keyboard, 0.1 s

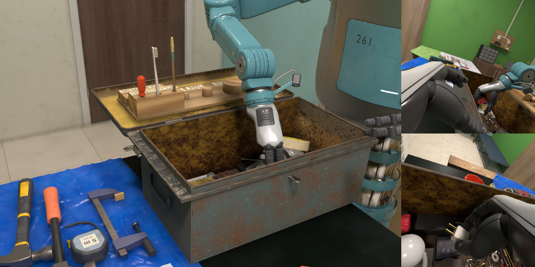R 170 457 748, 21 97 12, -5 14 -99, 19, tips 15 29 124, 21 63 125, 4 63 125. L 357 316 683, -60 39 70, 79 12 61, 96, tips 15 12 123, 21 -106 124, 4 -106 125. Base. Camera 1321, 1 45 89, 100 -2 0

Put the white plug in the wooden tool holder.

R> a3 r7 w7 k1 q4 x14
